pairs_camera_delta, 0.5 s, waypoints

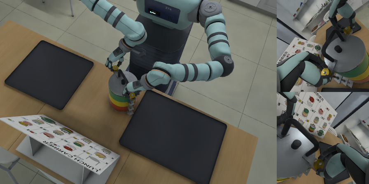R -106 -113 1141, -8 49 87, -91 32 -27, 18, tips 7 23 104, 21 55 105, 4 53 105. L -26 11 1076, -8 49 87, 99 -6 13, 18, tips 13 -23 104, 20 -53 104, 5 -55 105. Base. Camera 1125, 8 -49 -87

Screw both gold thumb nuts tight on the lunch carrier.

R: position x=+0 y=+1 z=+0 rotation rx=+0.0 ry=+0.1 rz=+0.0 grip=+9 thumb thumb_x=+1 thumb_y=-4 thumb_z=+0 index index_x=+0 index_y=+5 index_z=+0 middle middle_x=-1 middle_y=+4 middle_z=+0 | L: position x=+0 y=+0 z=+0 grip=-15 thumb thumb_x=+4 thumb_y=-27 thumb_z=-11 index index_x=-2 index_y=+12 index_z=-5 middle middle_x=-1 middle_y=+15 middle_z=-7 | base forward=+0 left=+0 turn_left=+0.0
